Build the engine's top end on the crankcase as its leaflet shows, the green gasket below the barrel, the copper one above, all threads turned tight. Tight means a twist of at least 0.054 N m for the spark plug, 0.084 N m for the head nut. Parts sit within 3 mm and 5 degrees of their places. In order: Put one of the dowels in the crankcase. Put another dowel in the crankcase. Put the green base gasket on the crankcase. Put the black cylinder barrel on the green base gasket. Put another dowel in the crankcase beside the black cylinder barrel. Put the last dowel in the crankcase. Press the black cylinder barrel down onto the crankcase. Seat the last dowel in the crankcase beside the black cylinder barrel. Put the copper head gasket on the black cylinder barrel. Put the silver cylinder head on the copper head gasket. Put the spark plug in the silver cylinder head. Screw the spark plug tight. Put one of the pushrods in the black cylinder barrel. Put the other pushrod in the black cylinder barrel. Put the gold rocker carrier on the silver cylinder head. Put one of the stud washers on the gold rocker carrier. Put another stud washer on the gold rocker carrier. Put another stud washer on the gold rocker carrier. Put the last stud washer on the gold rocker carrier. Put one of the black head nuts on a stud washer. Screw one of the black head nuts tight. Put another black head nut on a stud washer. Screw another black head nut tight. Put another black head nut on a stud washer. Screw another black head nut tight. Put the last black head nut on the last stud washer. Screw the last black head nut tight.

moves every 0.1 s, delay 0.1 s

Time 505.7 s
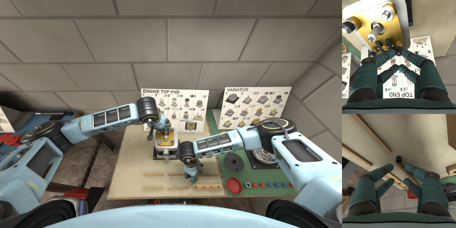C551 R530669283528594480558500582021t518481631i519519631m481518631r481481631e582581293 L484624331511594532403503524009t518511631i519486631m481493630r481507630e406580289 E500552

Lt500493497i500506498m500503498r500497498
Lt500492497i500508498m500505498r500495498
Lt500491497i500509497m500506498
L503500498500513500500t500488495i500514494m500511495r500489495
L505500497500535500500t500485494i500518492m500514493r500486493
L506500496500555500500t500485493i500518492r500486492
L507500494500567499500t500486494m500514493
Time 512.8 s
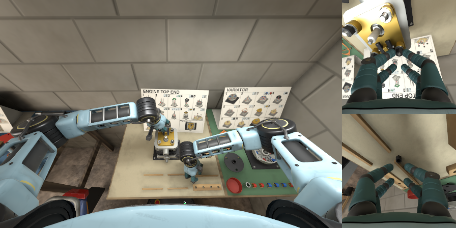C551 R530669283528594480558500582021t518481631i519519631m481518631r481481631e582581293 L484625331512594532404503527011t519514632i519486631m481488631r481512631e404574291 E500552

L500499498500498500500t500487494i500519491m500518491r500482491
Lt500492496i500512495m500508496r500492496
Lt500496499i500506498m500501500r500499500
hold
hold
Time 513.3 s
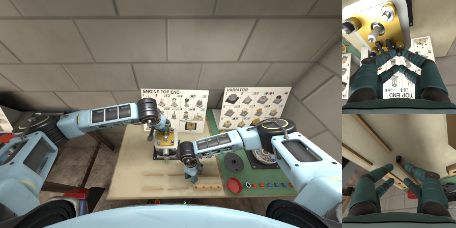C551 R530669283528594480558500582021t518481631i519519631m481518631r481481631e582581293 L484625331511594532403503524009t519513631i519488630m481494629r481507628e405574291 E500552

L500499499t500495498
L501500498500513500500
L504500497500535500500
L505500496500555500500
L506499494500567500500t500493497i500509496m500504498r500496498
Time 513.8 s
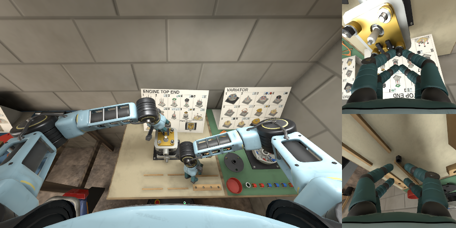C551 R530669283528594480558500582021t518481631i519519631m481518631r481481631e582581293 L484625331515594531407502537009t519513631i519488631m481493629r481507629e404574291 E500552

L505499493500572499500t500492497i500510495m500506497r500494497
L504499492500573499500t500491496i500512494m500507496r500493496
L503499492500573499500t500490496i500514494m500509496r500491496
L501499491500574499500t500489496i500516493m500510495r500490495
